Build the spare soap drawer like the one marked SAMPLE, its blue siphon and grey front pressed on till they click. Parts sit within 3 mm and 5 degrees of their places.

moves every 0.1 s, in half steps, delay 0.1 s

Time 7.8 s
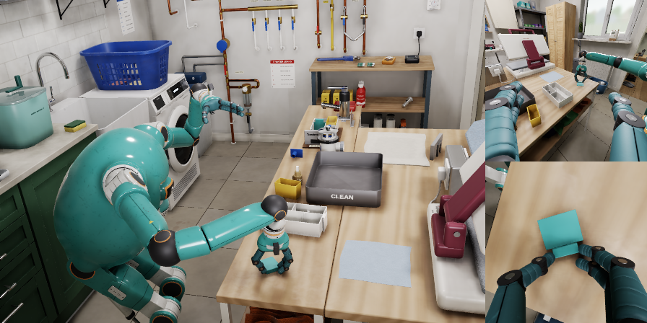C524 R500723542493598519598504517031t500475645i512526646m488521645e433676509 L466649683545519413411503454126t500575645i512426647m488426647e417700769

R501502502t500514496i500486497m500493498
Ri500485496
Ri500484496m500497499
R500498500t500513496m500498500
R500478504
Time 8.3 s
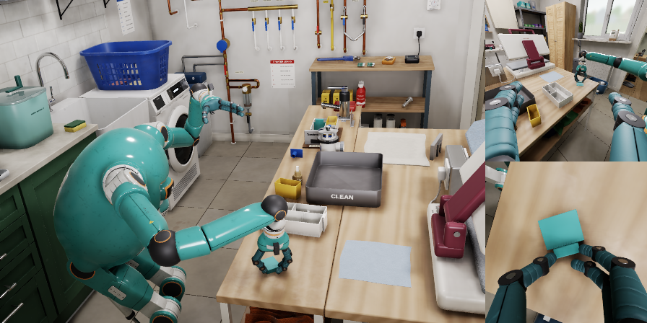C524 R500723542493598520598504517026t500477645i512527647m488514643e433676509 L466649683545519413411503454126t500575645i512426647m488426647e417700769

R500454511496498500500
R503434531484492494500
R505432555469484485500e532456516
R507440569459476477500e536442521
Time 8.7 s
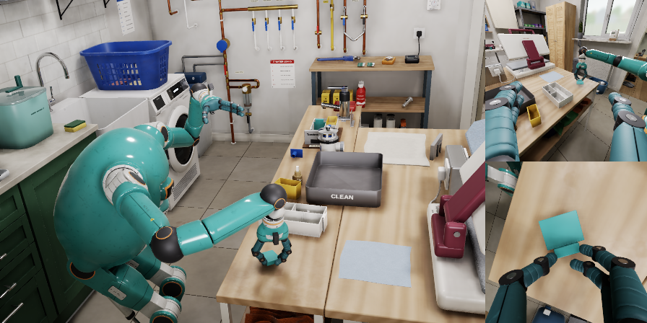C524 R500711549497600508597501523025t500478645i512528647m488513644e438670512 L466649683545519413411503454126t500575645i512426647m488426647e417700769

R506452572453472473500e538438527
R504462573453472469500e541446532
R503466575454472466500e542452536
R504470577458472464500e547450545
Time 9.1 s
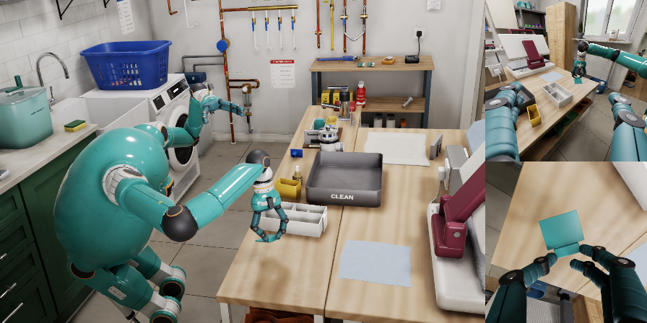C524 R502702562518596478591493542025t500478645i512528647m488513644e447659518 L466650683545519413411503455126t500575645i512426647m488426647e417700769

R504470577460472461500t500511497i500482495e548448553 Le500500500
R504474577462472460500e546450558
R503478575463472457500t500512497i500481495m500499500e546450569
R504478577464472455500e545444576
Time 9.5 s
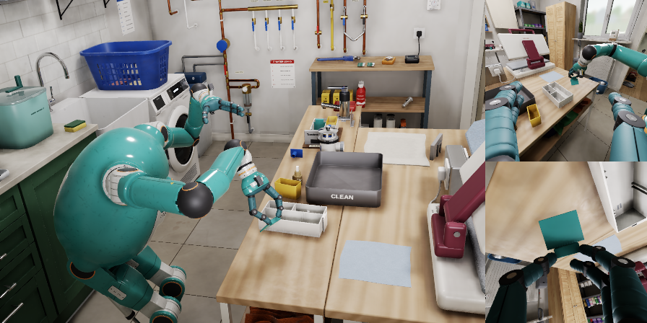C524 R504695580555572458573482566025t500478645i512528647m488513644e457647531 L466649683545519413411503454126t500575645i512426647m488426647e417700769

R504480577468472453500t500513496i500480495e543448586
R505484575470472452500e539448596
R504490573474472452500e534454605
R504498573480476461500e530464610
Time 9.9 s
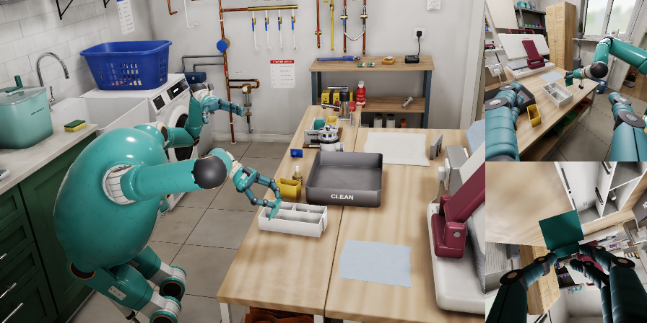C524 R505691596584537461549477584025t500478645i512528647m488512644e465636552 L466649683545519413411503454126t500575645i512426647m488426647e417700769

R505508566486482469500e524480607
R506524543492490482500e516492585
R503532521e509500555
R501522506e503500527
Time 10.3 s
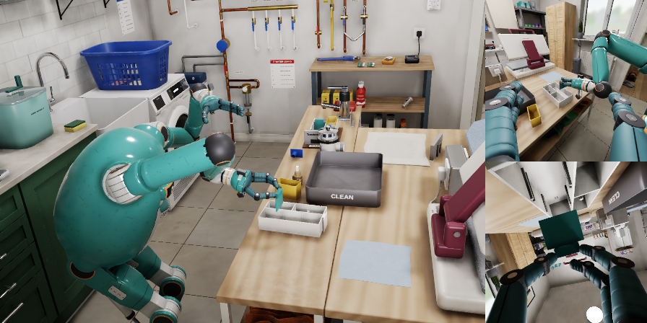C524 R506693606592521466538476589025t500478645i512528647m488512644e469634571 L466650683545519413411503454126t500575645i512426647m488426647e417700769

hold
hold
R499500498500500500500
hold
hold
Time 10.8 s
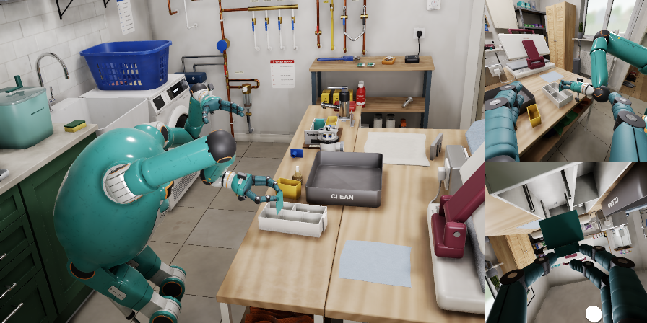C524 R506695606592521466538476589025t500478645i512528647m488512644e469634572 L466649683545519413411503454126t500575645i512426647m488426647e417700769

R499504498500498500500
R498508496501496502500
R497512497499496503500e499496498
R497512497499496503500e498494505
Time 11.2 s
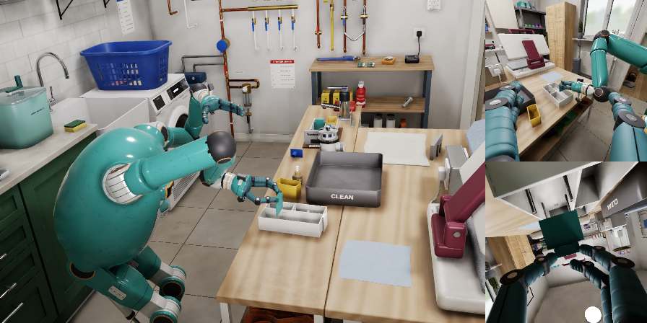C524 R506697606592522468537477590025t500478645i512528647m488512644e469634571 L466649683545519413411503455126t500575645i512426647m488426647e417700769

R497510499e499494507
R500510500e499496513
R500512500e499494518
R500510500e499496518
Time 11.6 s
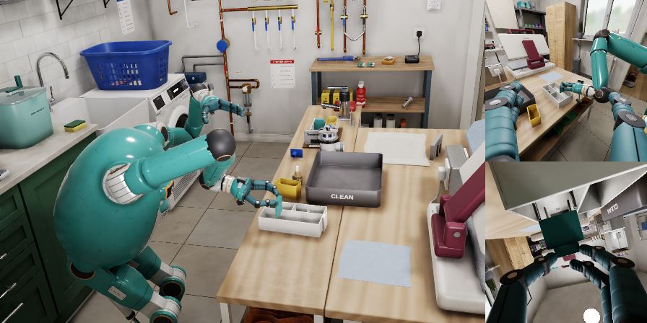C524 R506699605592523469536477591025t500478645i512528647m488512644e469633574 L466649683545519413411503454126t500575645i512426647m488426647e417700769

R500508500e499496513
Re500498504
hold
hold
R500512500e500500515
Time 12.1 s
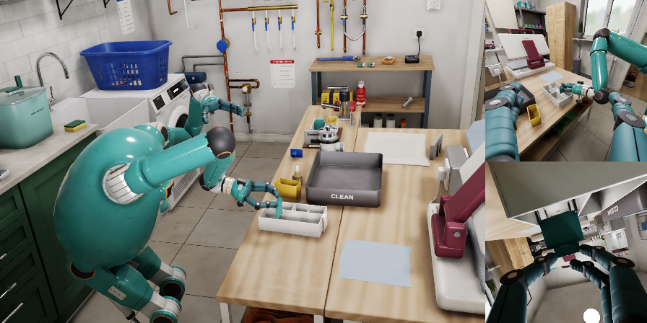C524 R506700605592523469536477590025t500478645i512528647m488512644e469632575 L466649683545519413411503454126t500575645i512426647m488426647e417700769

R500526500i500479494m500499500e502502530
R501534502e506510528
R501534502e506512528
R500530500e503510531
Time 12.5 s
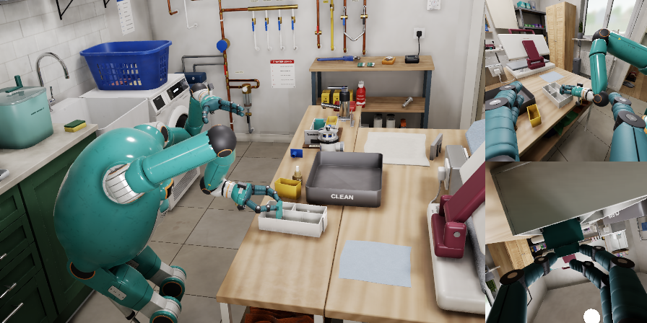C524 R506706605592523469536477590024t500478645i512528647m488511643e470634581 L466650683545519413411503454126t500575645i512426647m488426647e417700769

R498524501e503508525
R498516501e502508514
hold
hold
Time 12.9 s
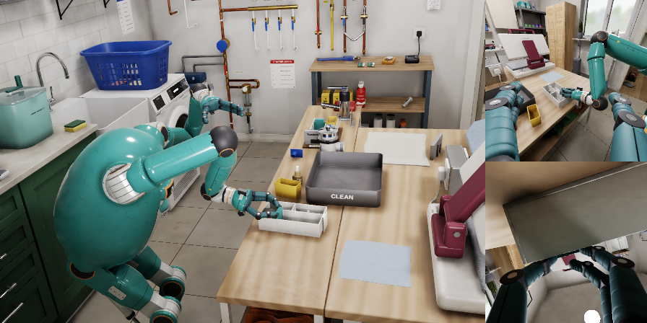C524 R506710606592523469536477590024t500478645i512528647m488511643e470635585 L466649683545519413411503454126t500575645i512426647m488426647e417700769

hold
Rt500509497i500484495
Rt500503499i500494499
Rt500499500i500501500m500501500
Rt500498500i500502500m500502500
Rt500497500i500503500m500504500
Rt500496500i500504500m500505501
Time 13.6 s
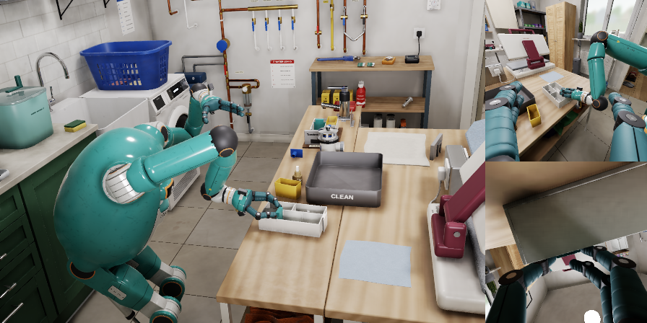C524 R506710606592523469536477590029t500475645i512530648m488513643e470635585 L466649683545519413411503454126t500575645i512426647m488426647e417700769

Rt500494500i500504499m500513502
Ri500501499m500513502
Ri500497499m500511502
Rm500507501
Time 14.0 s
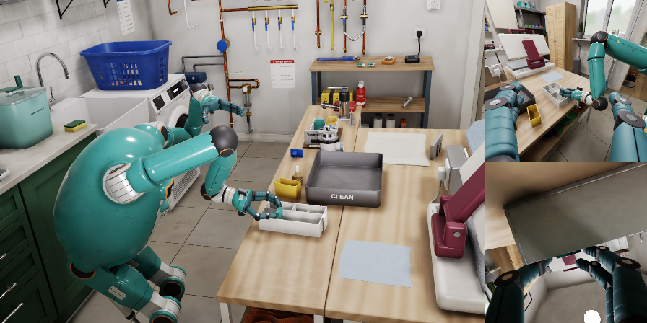C524 R506710606592523469536477590042t500470645i512532647m488525646e470635585 L466649683545519413411503454126t500575645i512426647m488426647e417700769

Rm500504501
hold
R501498502
R502498504
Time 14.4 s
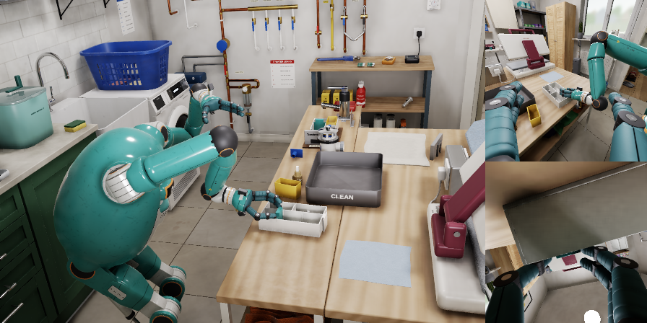C524 R506710606592523469536477590043t500469645i512530647m488529646e470635585 L466649683545519413411503454126t500575645i512426647m488426647e417700769

R502498504
hold
hold
hold
R502480495 L513508494t500492500i500509500m500509500
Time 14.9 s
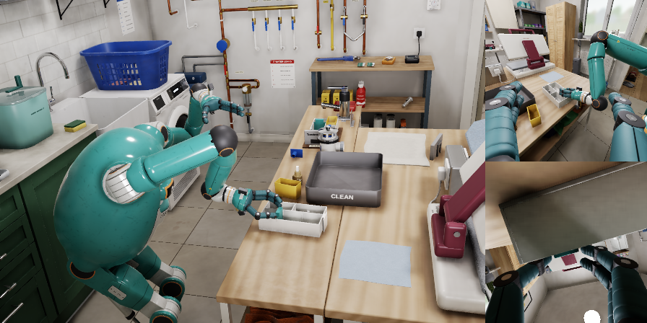C524 R506710606592523469536477590043t500469645i512530647m488529646e470635585 L466649683545519413411503454126t500575645i512426647m488426647e417700769

R505458487500498500500 L526518490503498503500t500488500i500512500m500512500
R513448466502498505500 L537526485509494505500t500489500i500511500m500511500
R523450439506496513500 L546532481512492508500t500491500i500511500m500511500
R530456421507494516500e450456351 L553536476517490512500t500493500i500511500m500511500
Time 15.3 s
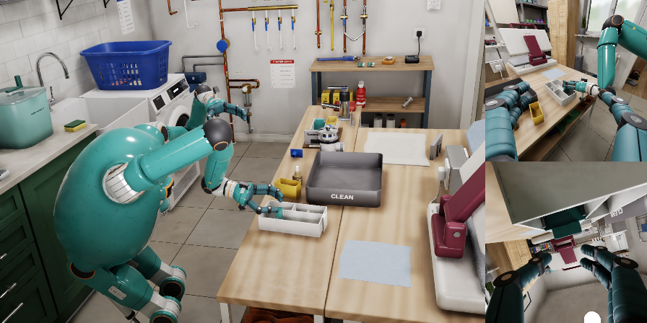C524 R509700599592528471536477591043t500469645i512530647m488529646e464623573 L473655680547525416412503452106t500562646i512439647m488439647e419696770

R533464413508494518500e442496318 L557538475522486514500t500494500i500511500m500511500
R534472410508494518500e429520319 L560540473522486514500t500494500i500511500m500511500
R534476410506496517500e421534340 L558540474522486514500t500494500i500511500m500511500
R530480421504496514500e426542375 L559540476521484512500t500493500i500511500m500511500e541422493
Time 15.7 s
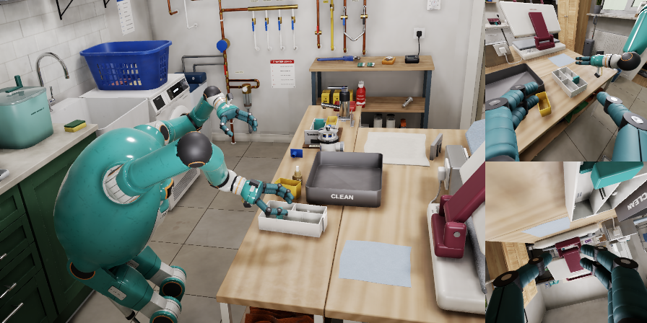C524 R516694581588541477535477591043t500469645i512530647m488529646e450625536 L486664675551544426417501444085t500555646i512453647m488453647e424679772

R524484432504496509500e437540408 L560540477521484512500t500492500i500504500m500504500e555442480
R520490447502498505500e455532439 L560542477522484514500t500491500i500505500m500505500e569468469
R514494463e471520465 L559544476522484514500t500491500
R507498481 L557546475522484514500t500502500i500501500m500501500
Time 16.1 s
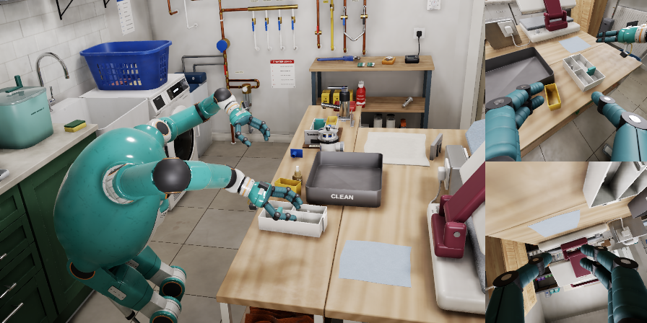C524 R520692569586546479535477591043t500469645i512530647m488529646e440632521 L499673670554559440424503435069t500545646i512459647m488459647e439671766

R503498492 L555548475521484512500t500497499i500506499m500506499
L555550475521484512500i500501500m500501500
L553550476521484512500
L546550479520486511500i500500501m500500501
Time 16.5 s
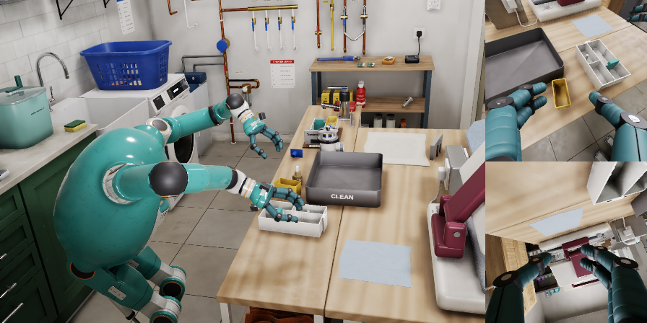C524 R521691568586546479535477591043t500469645i512530647m488529646e439632521 L512686665553574459432508427064t500543645i512462647m488462647e454673753

L536548484517488508500t500492499i500506499m500506499
L526544488511492504500t500497501i500500499m500500499
L517542494505496502500i500498500m500498500
L508536499
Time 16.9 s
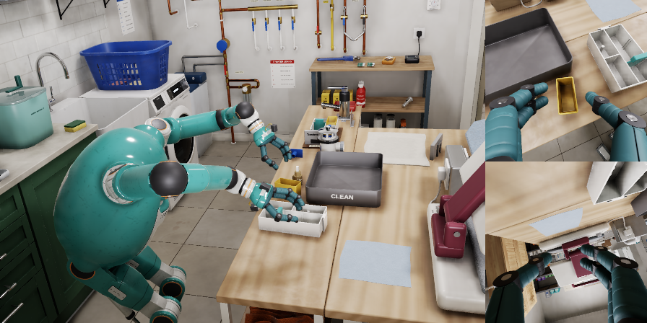C524 R520691568586546479535477591043t500469645i512530647m488529646e439632521 L517694663552578467436511424059t500539646i512463646m488463646e459675747

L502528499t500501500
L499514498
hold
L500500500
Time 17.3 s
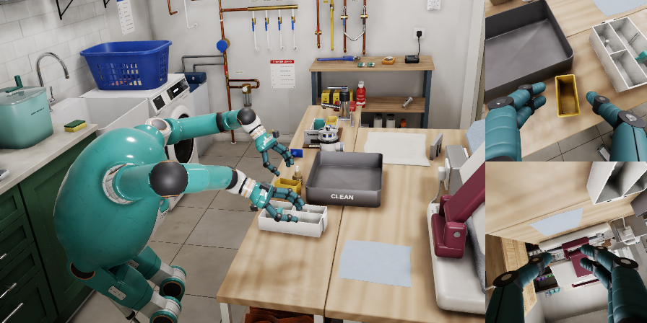C524 R520691568586546479535477591043t500469645i512530647m488529646e439632521 L517698663552578467436511424062t500540646i512461647m488461647e459677747

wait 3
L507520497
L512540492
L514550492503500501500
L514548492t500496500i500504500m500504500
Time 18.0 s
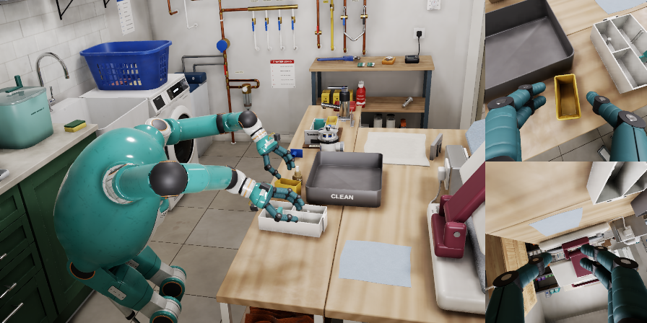C524 R520691568586546479535477591043t500469645i512530647m488529646e439632521 L519703662552579467436511424062t500540646i512461647m488461647e459681746

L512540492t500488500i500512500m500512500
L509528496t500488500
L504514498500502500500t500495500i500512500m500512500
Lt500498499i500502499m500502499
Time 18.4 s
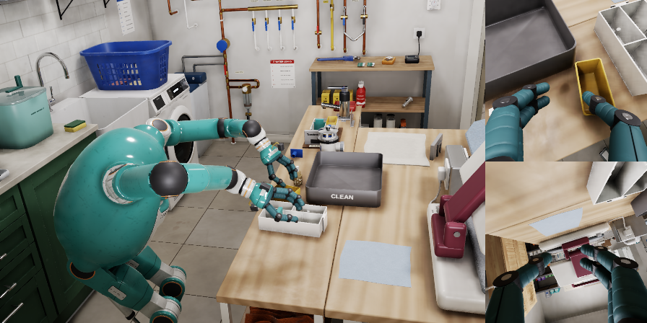C524 R520691568586546479535477591043t500469645i512530647m488529646e439632521 L521711660552579468435511424042t500530646i512471647m488471647e459684745

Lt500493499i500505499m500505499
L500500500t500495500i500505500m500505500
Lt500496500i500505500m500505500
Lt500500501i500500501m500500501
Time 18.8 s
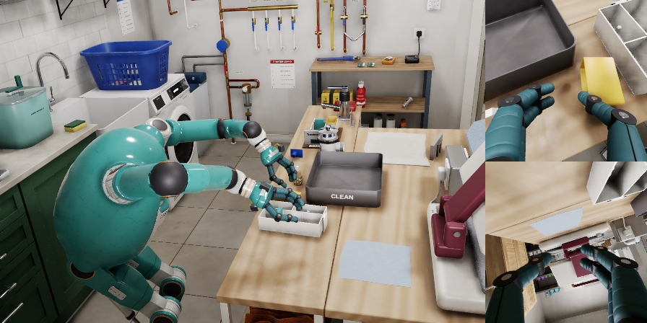C524 R520691568586546479535477591043t500469645i512530647m488529646e439632521 L521711661552579467435511425032t500525645i512476647m488476647e459684745

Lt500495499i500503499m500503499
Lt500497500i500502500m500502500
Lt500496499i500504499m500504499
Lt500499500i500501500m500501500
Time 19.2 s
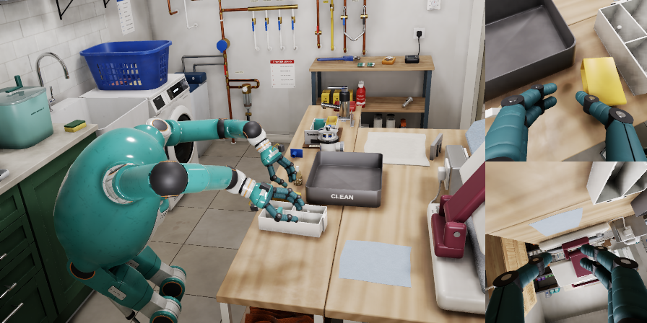C524 R520691568586546479535477591043t500469645i512530647m488529646e439632521 L521711660552579467435511425025t500522645i512479646m488479646e459684745

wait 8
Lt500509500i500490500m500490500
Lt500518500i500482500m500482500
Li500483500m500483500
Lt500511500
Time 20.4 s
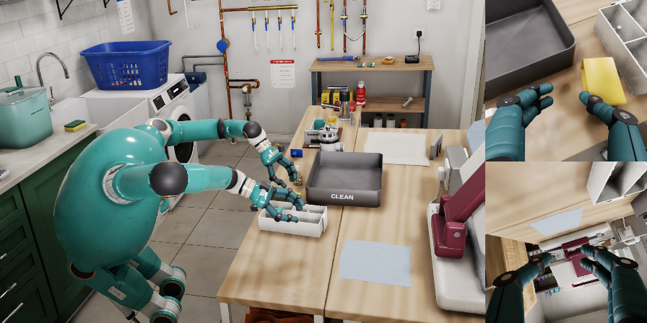C524 R520691568586546479535477591043t500469645i512530647m488529646e439632521 L521711660552579467435511425052t500535645i512466646m488466646e459684745

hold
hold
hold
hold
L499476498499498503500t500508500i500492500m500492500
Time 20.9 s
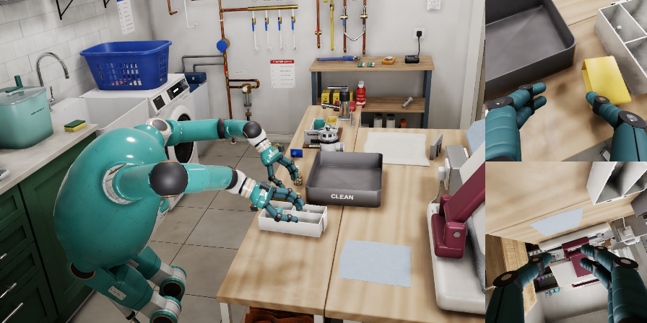C524 R520691568586546479535477591043t500469645i512530647m488529646e439632521 L521711660552579467435511425060t500539645i512462646m488462646e459684745

L498456496496494506500t500517500i500483500m500483500
L499456494487482519500t500518500i500479500m500479500
L501472493477470532500t500515500
L502480490474464540500t500509500
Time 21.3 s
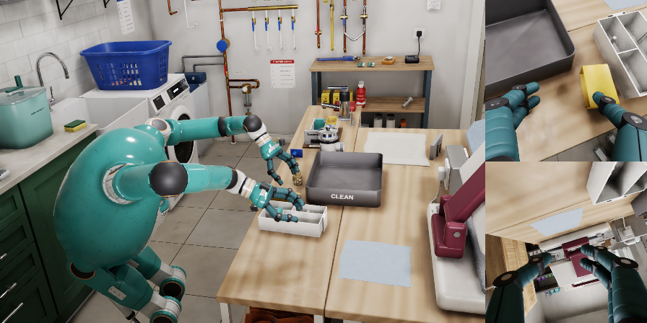C524 R520691568586546479535477591043t500469645i512530647m488529646e439632521 L521703659545583466445496417097t500557646i512443647m488443647e462681742

L502482490475460542500
L501484488476458544500
L501488487479458545500
L502490484483458545500
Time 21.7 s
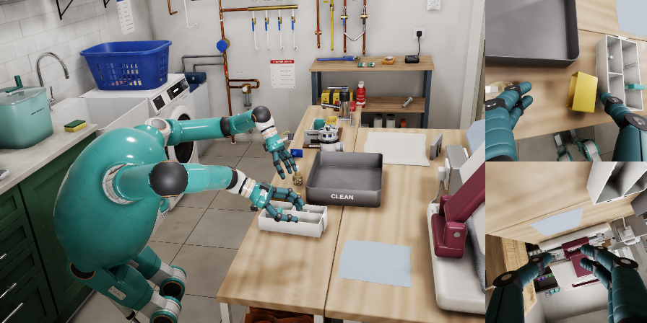C524 R520691568586546479535477591043t500469645i512530647m488529646e439632521 L521701657530587462474470408104t500561646i512440646m488440646e466680735

L501492482485458544500
L501494482487458545500
L502496484490456546500
L503498481494456545500
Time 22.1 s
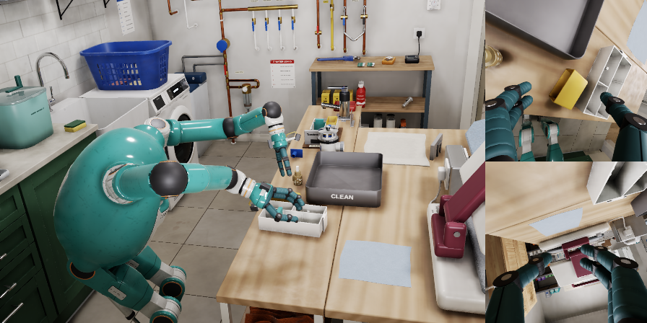C524 R520691568586546479535477591043t500469645i512530647m488529646e439632521 L521699653511591459522458412105t500562646i512440646m488440646e470678728

L501500482496456546500
L501500482499456547500
L503502481501458546500
L503506481503458545500
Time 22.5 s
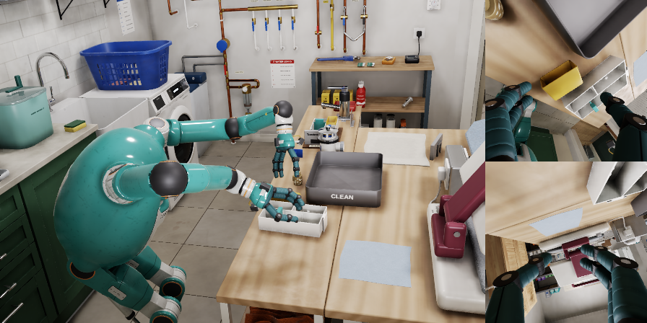C524 R520691568586546479535477591043t500469645i512530647m488529646e439632521 L520699650495591459557469424105t500562646i512440646m488440646e473676719

L502508484504458544500
L501512487507462541500
L501514488507470534500e506486473
L500522491505480522500
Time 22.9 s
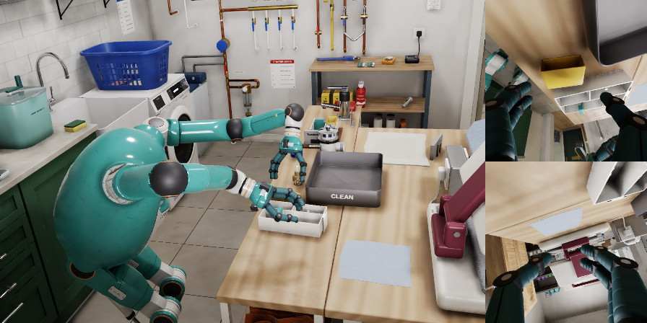C524 R520691568586546479535477591043t500469645i512530647m488529646e439632521 L520701646479588458583494444105t500562646i512440646m488440646e475673711

L500528496502490510500
L499522498
hold
hold
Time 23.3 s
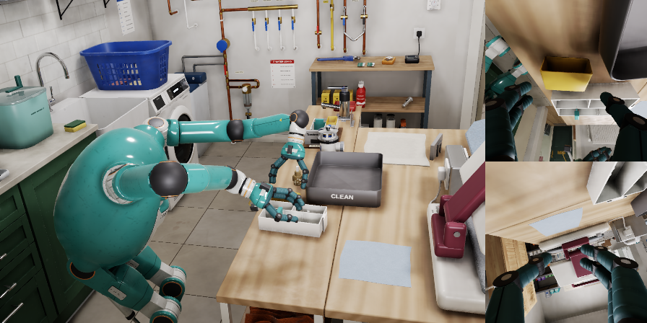C524 R521691568586546479535477591043t500469645i512530647m488529646e439632521 L520705645475587458587501450105t500562646i512440646m488440646e475675710

L497522497
L493544494502500499500
L492556493
L493552490501502497500t500495500i500505500m500505500
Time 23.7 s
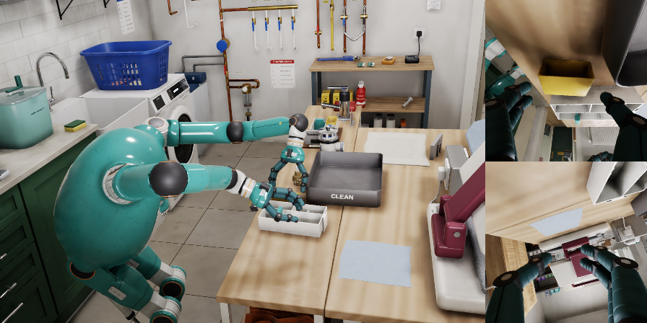C524 R520691568586546479535477591043t500469645i512530647m488529646e439632521 L519711645475588459587501450105t500562646i512440646m488440646e474679711

L493544490t500494500
L497532493i500506500m500506500
L498518496i500506500m500506500
Li500506500m500506500
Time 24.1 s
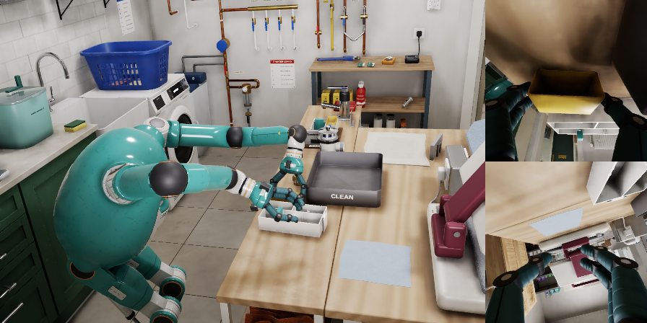C524 R520691568586546479535477591043t500469645i512530647m488529646e439632521 L518720643476588459586500449094t500557646i512445646m488445646e474683711

Lt500498500i500506500m500506500
Lt500497500i500506500m500506500
Lt500501500i500501500m500506500
Lt500496500i500503500m500503500
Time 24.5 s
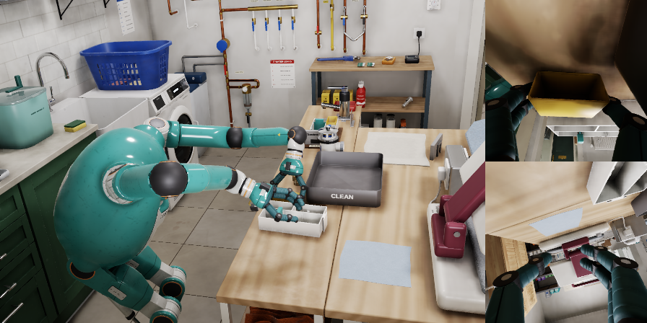C524 R520691568586546479535477591043t500469645i512530647m488529646e439632521 L518720643476588459586500449089t500557645i512450646m488451646e474683711

Lt500491501i500506501m500505501
Lt500486501i500509501m500507501
L498496501m500509500
L493478503t500487500i500511500m500511500
L488458503504502498500
